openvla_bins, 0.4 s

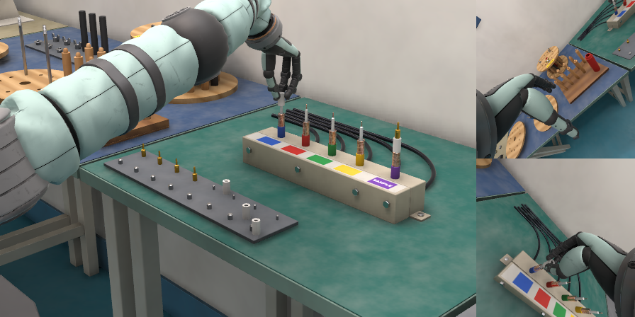R 74 -113 1364, 2 93 38, 75 -27 61, 4, tips 13 29 104, 20 46 106, 6 46 105. L -513 -296 1422, 2 93 38, -75 26 -61, 81, tips 13 10 103, 18 -89 104, 3 -90 105. Base. Camera 544, -2 -93 -38

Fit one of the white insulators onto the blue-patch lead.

128 138 132 128 128 128 0 128 128 128 128 128 128 128 128 128 128 128 128 128 128 128 255 128 128 128 128 128 128 128 128 128 128 128 128
